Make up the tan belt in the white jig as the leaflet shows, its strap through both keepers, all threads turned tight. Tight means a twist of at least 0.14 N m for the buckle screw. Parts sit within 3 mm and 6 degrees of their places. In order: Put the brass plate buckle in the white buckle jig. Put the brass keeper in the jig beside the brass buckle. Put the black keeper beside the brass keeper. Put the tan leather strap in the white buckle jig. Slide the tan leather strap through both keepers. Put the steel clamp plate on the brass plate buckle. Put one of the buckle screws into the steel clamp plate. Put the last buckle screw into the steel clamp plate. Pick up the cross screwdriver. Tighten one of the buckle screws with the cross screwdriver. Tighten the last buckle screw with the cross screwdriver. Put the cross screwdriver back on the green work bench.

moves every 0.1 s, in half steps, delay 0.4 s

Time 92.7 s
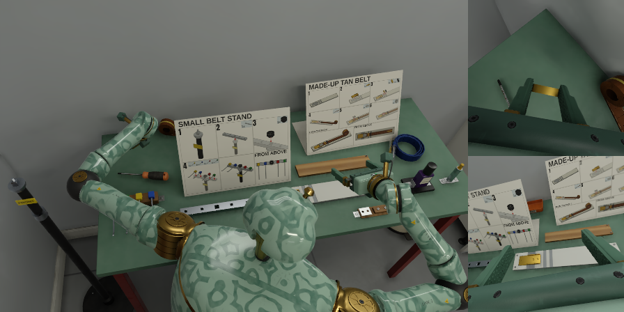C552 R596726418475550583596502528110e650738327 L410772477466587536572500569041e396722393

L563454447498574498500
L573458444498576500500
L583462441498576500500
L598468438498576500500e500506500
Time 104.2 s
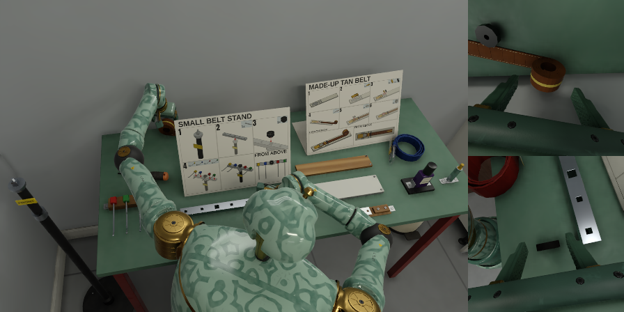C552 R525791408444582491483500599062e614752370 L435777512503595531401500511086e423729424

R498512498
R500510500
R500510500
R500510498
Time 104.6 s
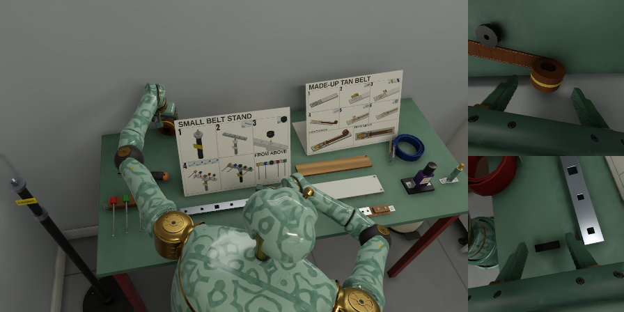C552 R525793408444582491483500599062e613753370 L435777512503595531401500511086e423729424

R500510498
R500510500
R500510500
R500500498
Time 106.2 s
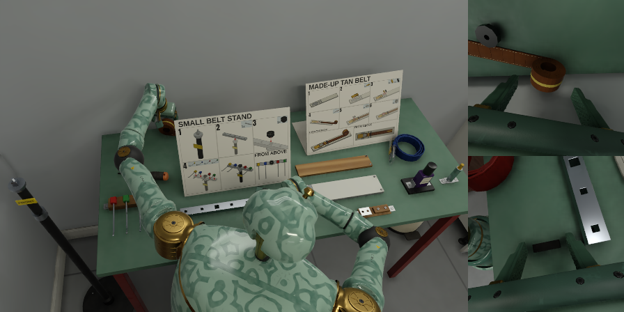C552 R525797408444582490483500599062e613755369 L435777512503595531401500511086e423729424

R500500500500500500490
hold
hold
hold
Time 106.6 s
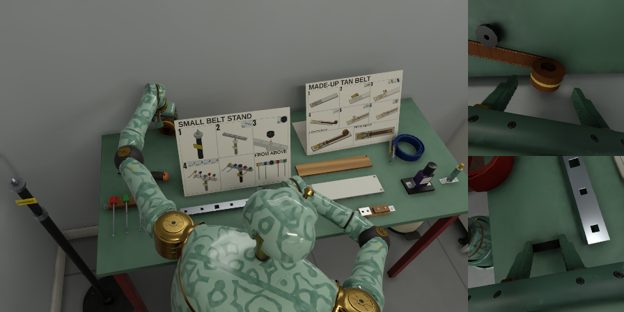C552 R525796408444582490483500599041e613755369 L435777512503595531401500511086e423729424

hold
R504484500
R514468505
R540454520
R569450534
R592454546
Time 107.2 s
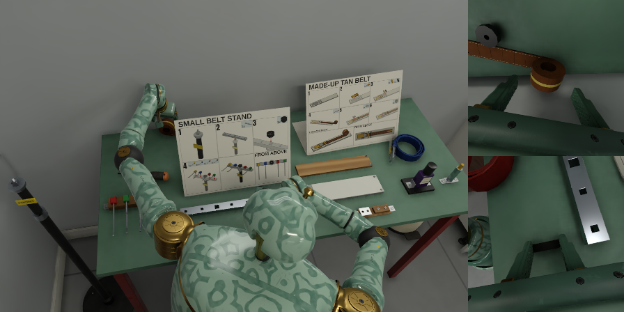C552 R525796408444582490483500599041e613755369 L435777512503595531401500511086e423729424

R606462551500498500500
R610474554
R614484556
R614494556
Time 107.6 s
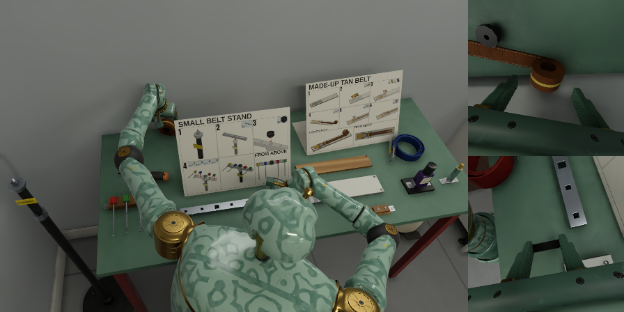C552 R539786415443582491483500599041e619747368 L435777512503595531401500511086e423729424

R614504556
R602520551500498498500
R587532544
R554536527502500498500
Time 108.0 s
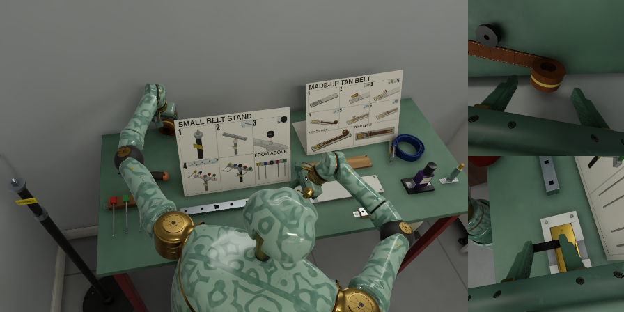C552 R563782427443582490483500598041e624739367 L435777512503595531401500511086e423729424

R525534512
R508522503
hold
hold
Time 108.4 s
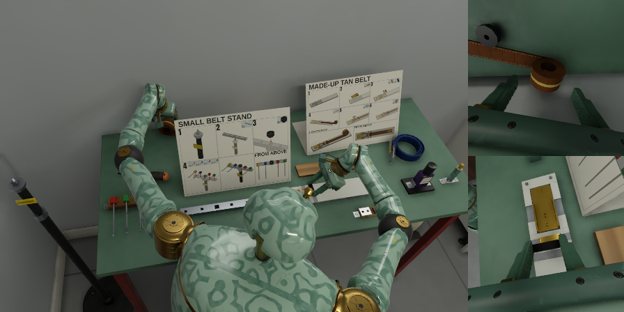C552 R581787436443581490482500598041e621737370 L435777512503595531401500511086e423729424

hold
hold
hold
hold
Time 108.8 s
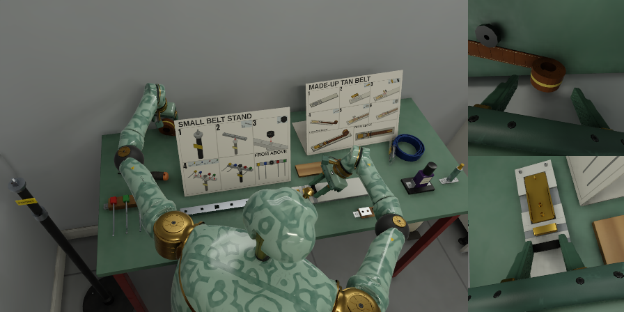C552 R583790436444582490482499598041e620738370 L435777512503595531401500511086e423729424

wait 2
R498504500
R498508500
R498510500
R500508498
R500508498
R500506498
R500504500
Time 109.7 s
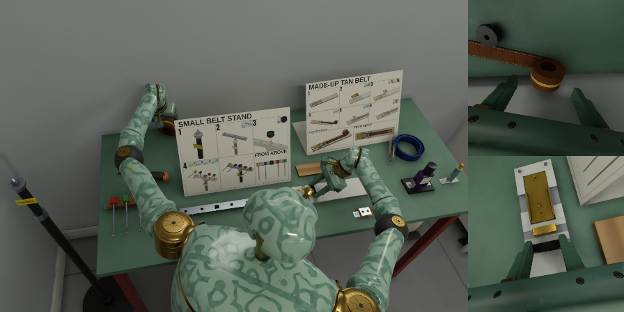C552 R582791436443582490482499598041e620738370 L435777512503595531401500511086e423729424

hold
hold
R498500498
hold
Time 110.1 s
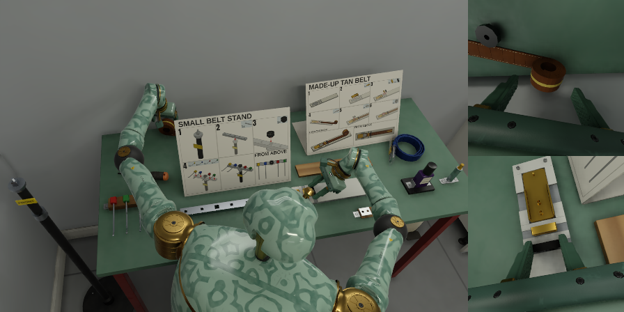C552 R582793436444582490482499598041e619739370 L435777512503595531401500511086e423729424

R500500498
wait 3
R500500500500500500511 L500510502
L499522506
L499538510
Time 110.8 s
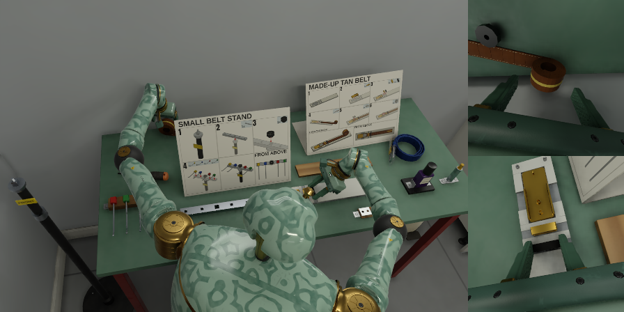C552 R582793436444582490482499598041e619740370 L435777512503595531401500511086e423729424

R500498498 L499548512
L497546508
R500496498 L498536504
R500486498 L498528500
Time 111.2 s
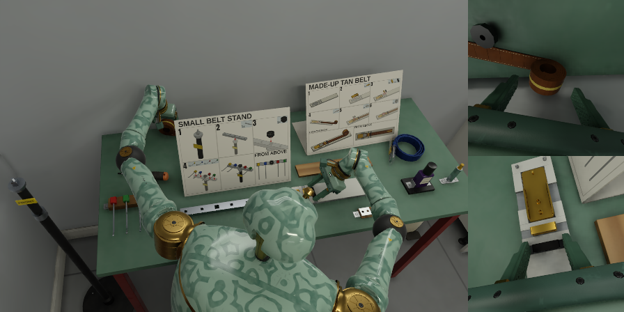C552 R582794437444582490482499598052e619740371 L435782514503595531401500511086e425731425

R498472496 L500522500
R497450488500504504500 L500512500
R494428475499510506500 L500502498500500500460
R488418453499518512500 L500498498500500500460
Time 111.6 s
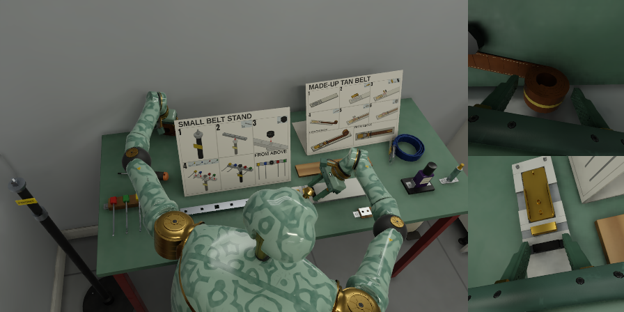C552 R582793436444582490482499598052e619740370 L434790515503595531401500511086e428734426

R480422430496524518500e573514424 L500496498500500500460
R477434414498532524500 L500500498500500500490
R476448406500536526500 L500506498500500500490
R474462401502538528500 L500506498500500500490
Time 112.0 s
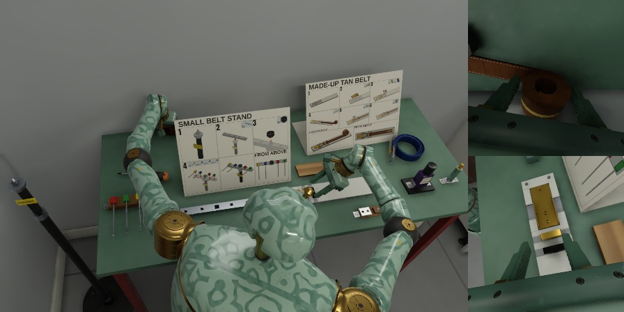C552 R581781433441580493487499599052e625736367 L434793515503595531401500511066e428736426

R474472401504538528500
R478480408504536526500
R481488420504530524500
R485494443502520518500
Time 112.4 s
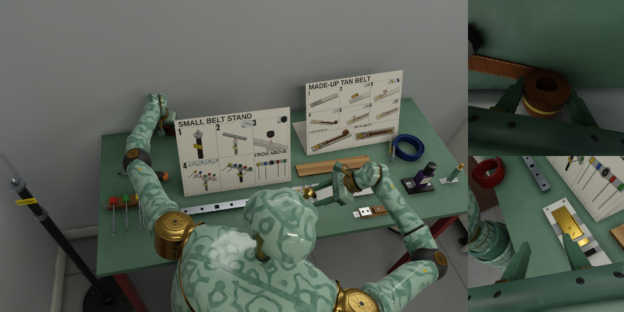C552 R576768414429570510512498599052e641742347 L434792515503595531401500510063e428736426

R489498465501512512500
R495500486501506506500 L500508500
R498500496
hold
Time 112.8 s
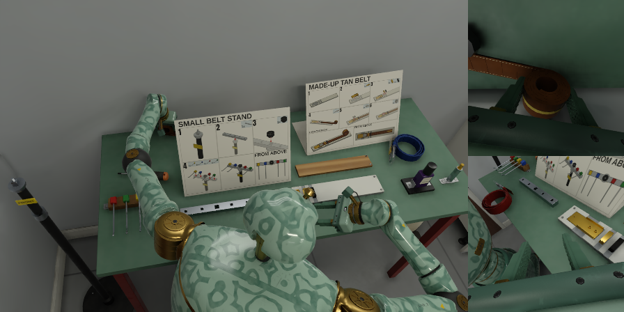C552 R572765395423555532538499593052e649748316 L434791515503595532401500510063e428736426

hold
hold
hold
R500500502
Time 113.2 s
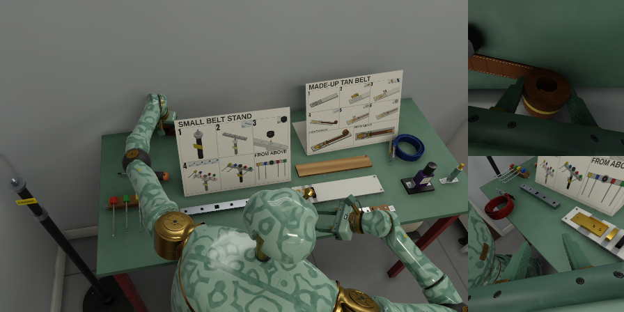C552 R571764393422553534540500592052e650748313 L434791515503595532401500510063e428736426

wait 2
R498500502 L502498500
L502486500
L504466498
L508448499
L510432499
L510424499498500500460
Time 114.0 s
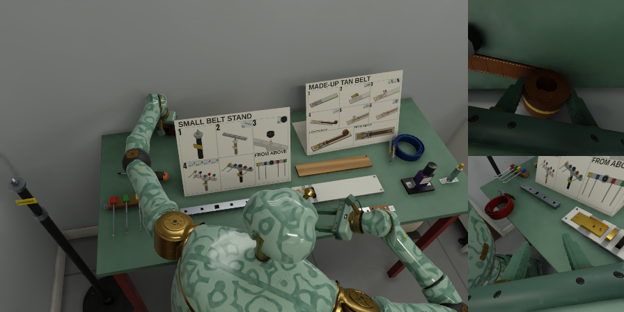C552 R571765393422553534540500592052e650748313 L434791515503595532401500510063e428735426

L510432497500500500460
L506466497500500500460
L500494498500500500485
hold
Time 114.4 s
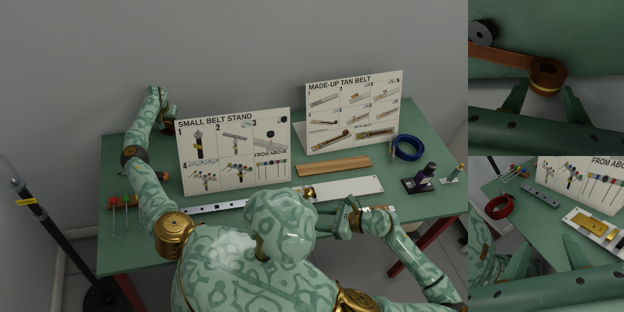C552 R571765393422553534540500592052e650748313 L436780515503595531401500510053e427731426

hold
hold
L500498498500500500540
L500500500500500500540
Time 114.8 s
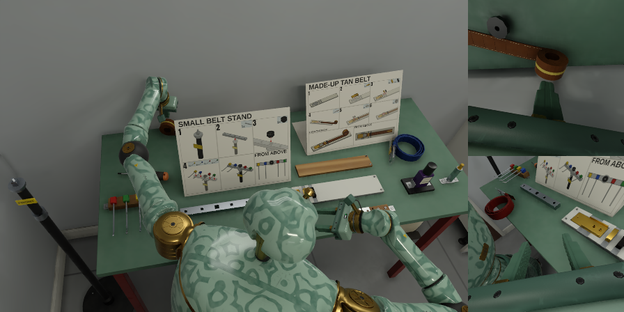C552 R571765393422553534540500592052e650748313 L437772515503595531401500511000e427727426

L500500500500500500540
L500498498500500500540
L500498498500500500540
L498498500500500500515
